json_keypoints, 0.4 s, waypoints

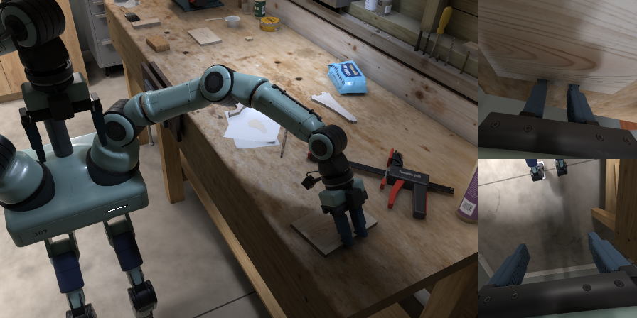R 296 25 301, 0 0 -100, 0 100 0, 94. L 510 539 20, 53 8 -85, -16 99 0, 33. Camera 964 23 744, -70 35 -62, 44 90 0
{"right": {"points": [296.4, 25.3, 421.2, 296.4, -31.7, 301.2, 296.4, 82.3, 301.2]}, "left": {"points": [446.8, 529.1, 121.9, 505.9, 565.4, 20.4, 514.2, 512.8, 20.4]}}

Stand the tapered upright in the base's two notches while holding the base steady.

{"right": {"points": [296.3, 25.2, 420.8, 296.3, -31.8, 300.8, 296.3, 82.2, 300.8]}, "left": {"points": [415.3, 552.1, 160.8, 475.3, 582.3, 60.5, 481.8, 557.0, 60.3]}}
